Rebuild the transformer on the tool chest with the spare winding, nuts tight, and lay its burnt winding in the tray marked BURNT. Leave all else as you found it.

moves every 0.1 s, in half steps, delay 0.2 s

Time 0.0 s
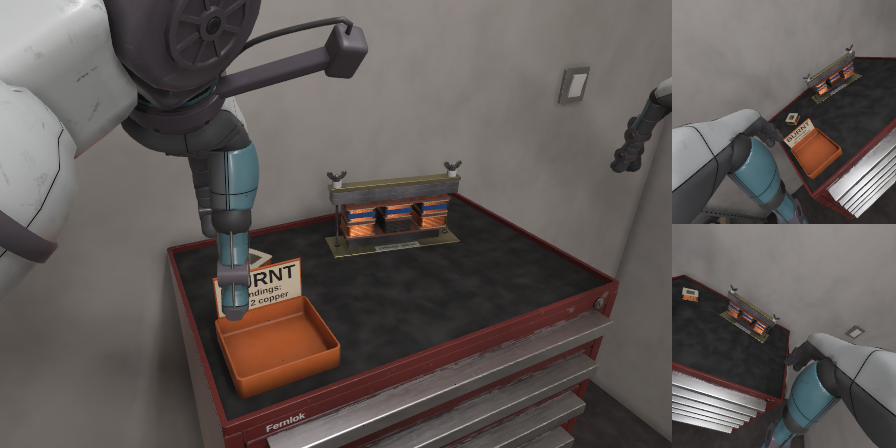C527 R608557387500600500475500597119t521486652i530630654m506630655e714553336 L479558345500600500526500403119t521514652i530370654m506370654e416559245

hold
R493502511 L504502515
R483504527 L509504539
R472508547 L517508566
R462512565 L521510590
R455514574 L525512601e526486578
R453514575 L524512603e529484575
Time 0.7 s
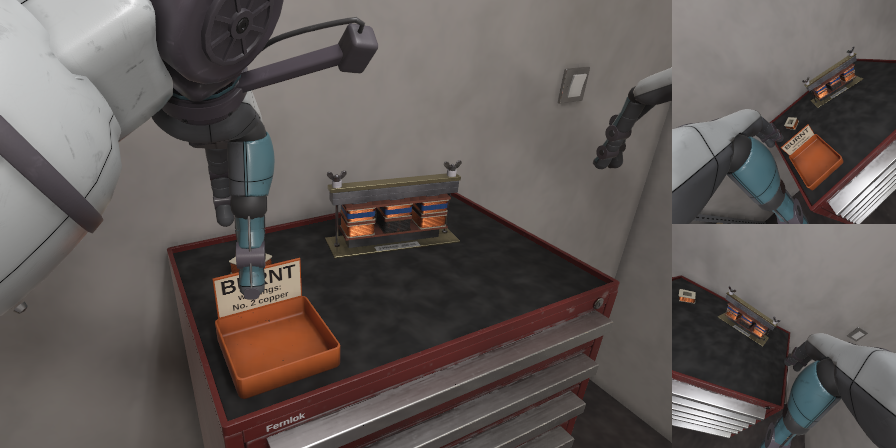C527 R602558396500600499475501597119t521486652i530630654m506630655e708553342 L482559358500600499526499403119t521514652i530370654m506370654e419557257

R453510575 L525510601e532486574
R453510575 L525510601
R453512575e450492529 L527510601504502501500
R452514577e448494528 L526512603
R452510577 L524510603
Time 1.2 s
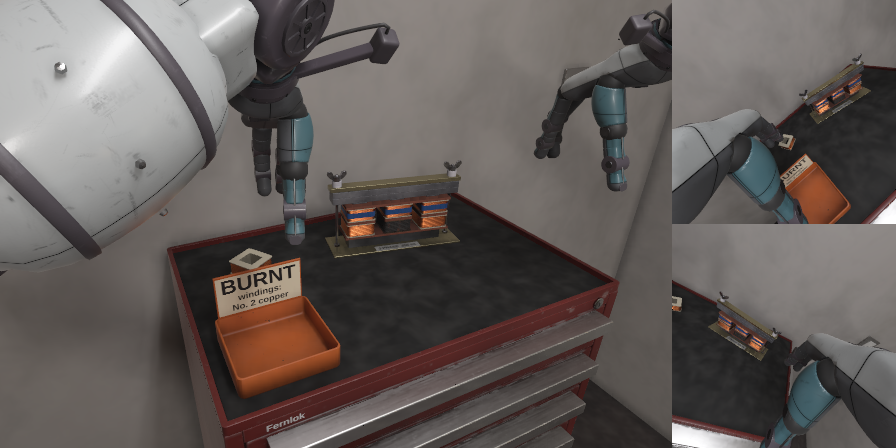C527 R589562417500600498475502597119t521486652i530630654m506630655e693552351 L489562386500600499525499403119t521514652i530370654m506370654e429554279

R453512575 L524510603
R455514575 L524512603e549496568
R452514577 L526510603e556490567
R453512575 L527508601
R453510575 L525508601
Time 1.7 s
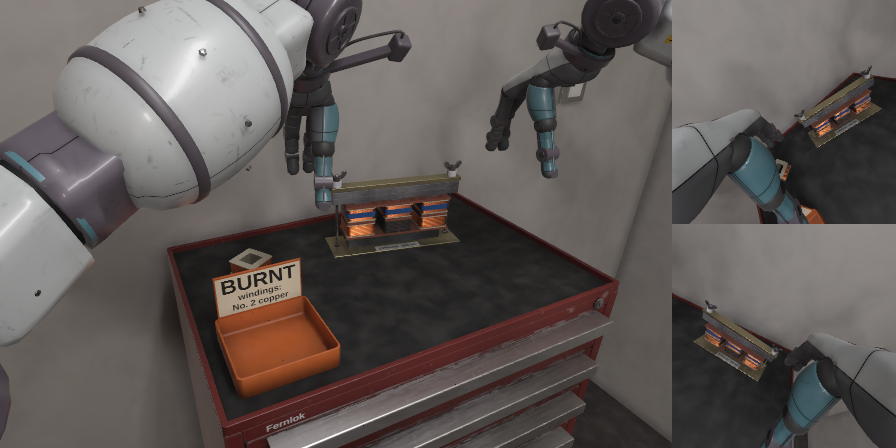C527 R577565438500600498475502597119t521486652i530630654m506630655e675552360 L496565414500600499525499403119t521514652i530370654m506370654e443552299

R455510575 L524510603
R453510573 L524510603e573498563
R460510562 L521508590e568494551
R470508548 L518504570504502501500e558496543
R483504529 L510502542e535502527
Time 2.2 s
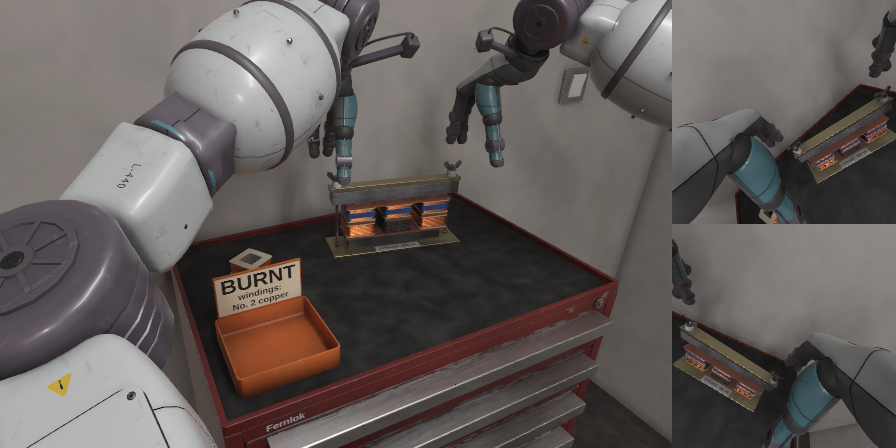C527 R564568457500600498475502597119t521486652i530630654m506630655e655552365 L503568441500600499525498403119t521514652i530370654m506370654e463551317

R493498511 L504498515e512500509
hold
L499498498
R500498500502500500500
hold
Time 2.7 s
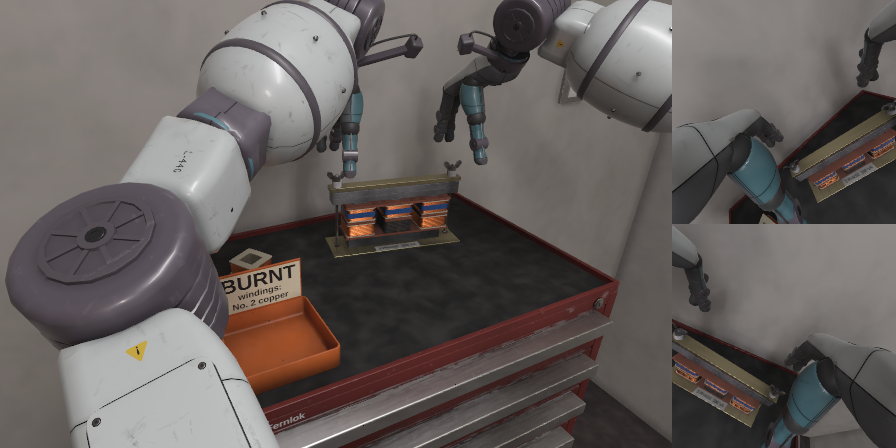C527 R562568461500600499475501597119t521486652i530630654m506630655e651552366 L505568446500600500524500403119t521514652i530370654m506370654e468551320

hold
L498500501
hold
R500500500 L500500500
hold
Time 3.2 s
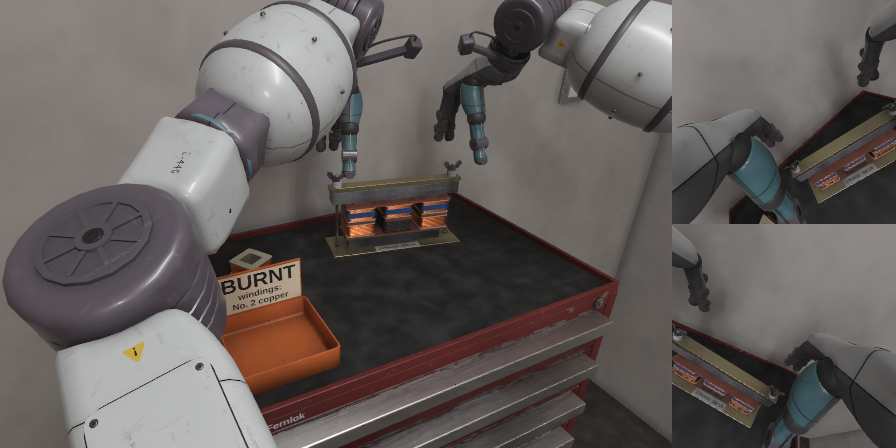C527 R562568461500600500475500597119t521486652i530630654m506630655e651552366 L504568447500600500524500403119t521514652i530370654m506370654e468551320

hold
Lt501500500i500499500
Lt525485503i501492497m500495500
Lt562449495i504473486m500483497
Lt573413472i506461476m500464490
Lt545391448i506463472m500454480
Lt498404445i504479481m501460476
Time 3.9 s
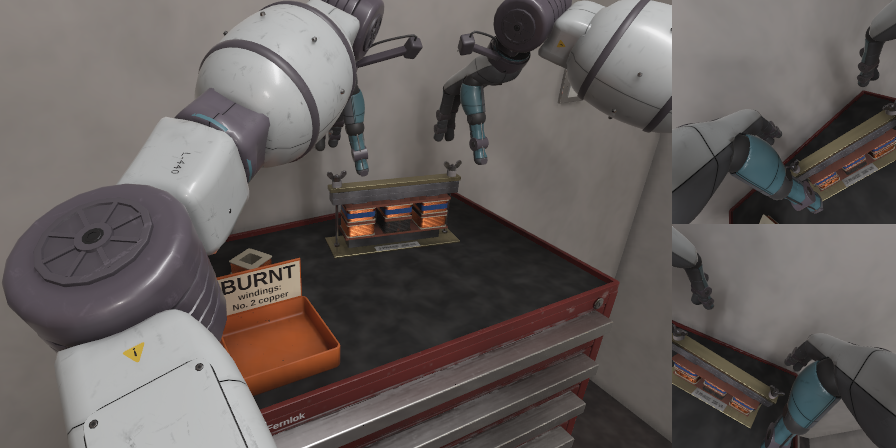C527 R562569461500600500475500597119t521486652i530630654m506630655e651552366 L504569447500600500524500403101t580471648i533347642m506352652e468551320

Lt476440464
Lt478475487i500498498m500491490
Lt492499502i495513511m499509507
Lt494517513i489549528m499557527
Lt484535516i489588530m500612507
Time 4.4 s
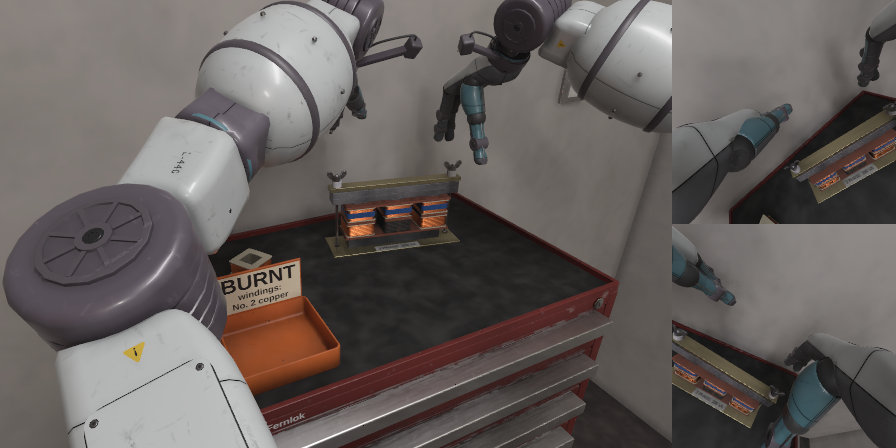C527 R562569461500600500475500597119t521486652i530630654m506630655e651552366 L504568447500600500524500403030t578377596i534335633m506318633e468551320

Lt469549509i495590516m502616461
Lt460553494i500567500m503575439
Lt471537491i501531495
Lt483521492i501512497
Lt492504494i501504499
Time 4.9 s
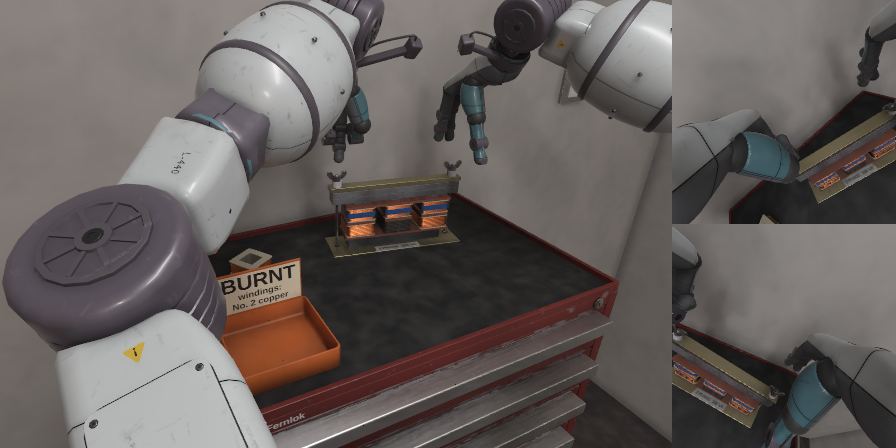C527 R562569461500600500475500597119t521486652i530630654m506630655e651552366 L504569447500600500524500403000t541440607i525435655m508445597e467551320

Rt501500500i500501500 Lt498501498i500504499
Rt525515503i501508497m500505500 Lt498500498i500503499
Rt562551494i503527486m500517496
Rt574587472i506539476m500535490
Rt545609448i506537472m501546480 Lt499499498
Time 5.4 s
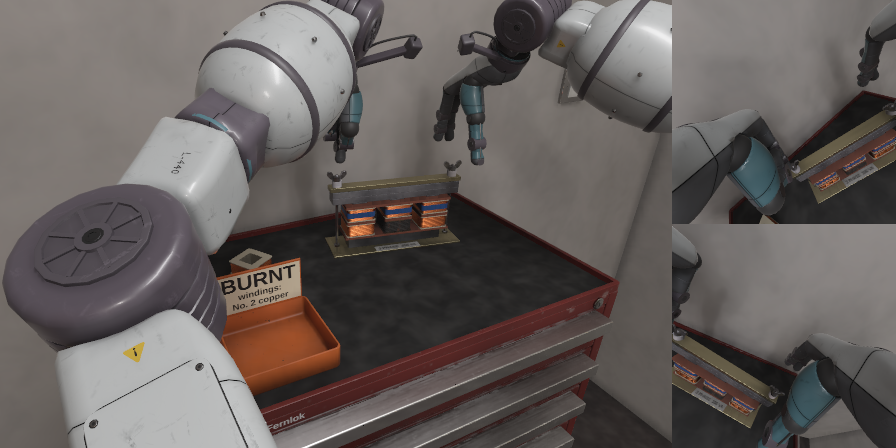C527 R562569461500600500475500597116t548501655i531639650m506636654e651552366 L504569447500600500524500403000t531446601i526439654m508445594e468551320

Rt498596445i504521482m501535482
Rt475560465m501519486
Rt479524487i501502497m500508492
Rt494500503i496486513m499493505
Rt494483512i489448531m499439523
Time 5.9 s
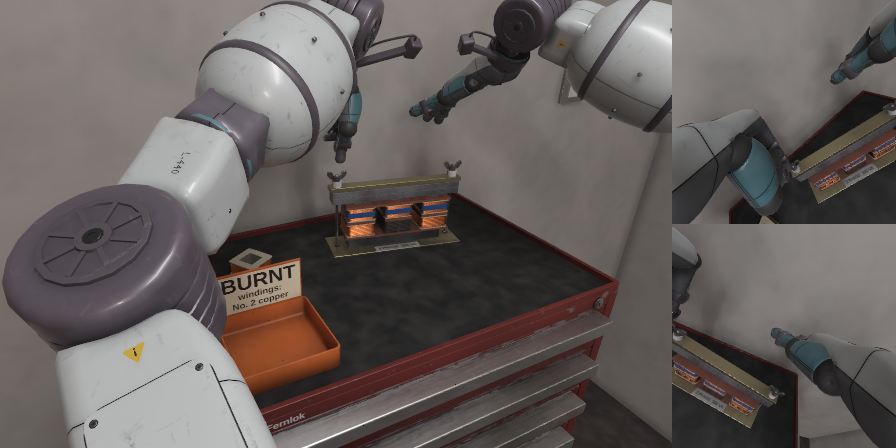C527 R562569461500600500475500597035t579624594i537673625m506684631e651552366 L504569447500600500524500403000t530445600i526440654m508445594e468551320

Rt484466516i490410532m500385499
Rt468452508i494404516m502387459
Rt459449494i499439501m503432439
Rt471464491i499474496
Rt482479492i500495499
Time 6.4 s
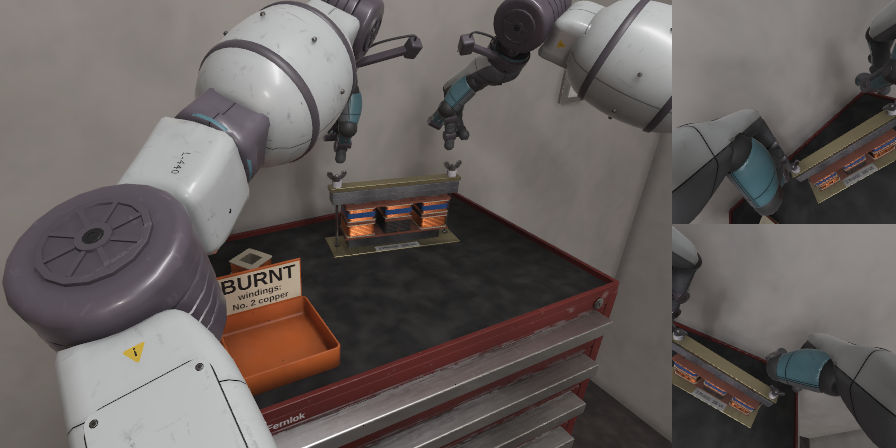C527 R562569461500600500475500597000t545570607i526562654m508556601e651552366 L504569447500600500524500403000t530445600i526440654m508445594e468551320

Rt488492495i499502500
R500502500t488493496i499504500 L500504500
R502508500500502500500t488492496i499507500 L498514500
R504514499t489490497i497513503 L496526499498498500500
R502520499t488487497i496518505 L496530499
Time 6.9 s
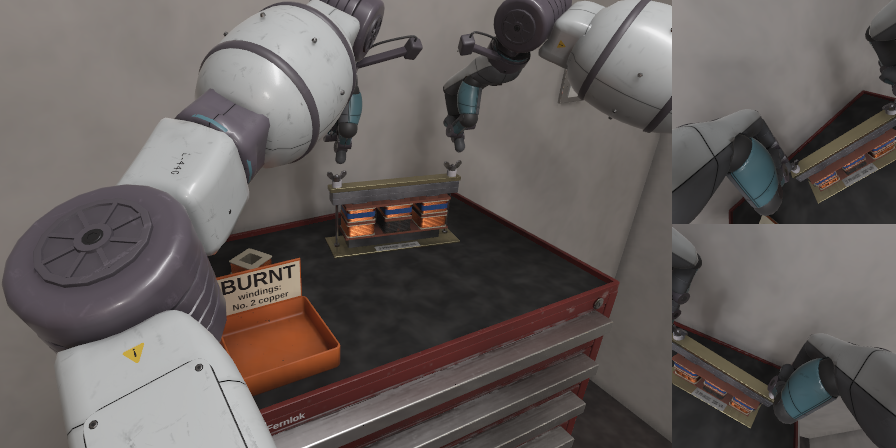C527 R562569461500600500476500597000t544567606i529544646m508555593e651553366 L504570447500600500524500403000t530445600i526440654m508445594e467552320

R502522500500502500500t488486498 L500528500
R502520500t489485500i495520507 L502526500
R502518500t495494498i498505502 L504524501
R500516500t498498497i499500501 L509514504
R500516500t498500496 L516504512
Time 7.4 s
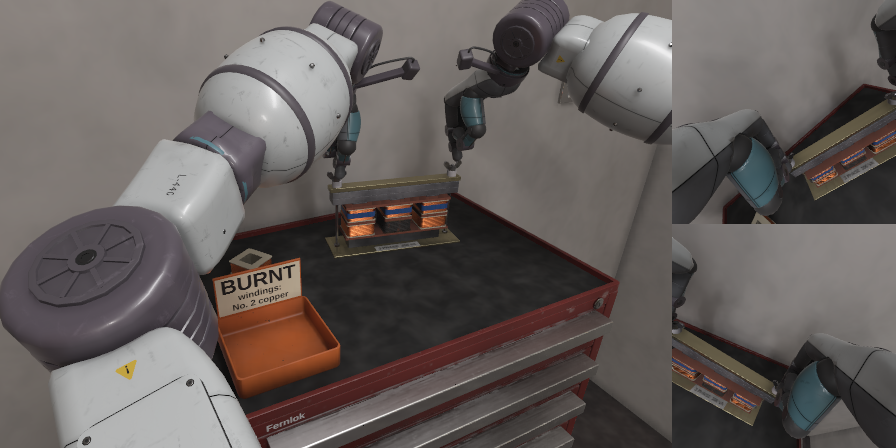C527 R563575461500600500477500597000t532552604i526563651m508555593e654555366 L504578447500600499525499403000t530445600i526440654m508445594e465556320

R502516500t499501497 L517500516
R503516503i500498501 L512500517
R509508506t500501499 L505500520e520492511
R514502512 L501500523
R515500516t499501499i500497499 L494500523
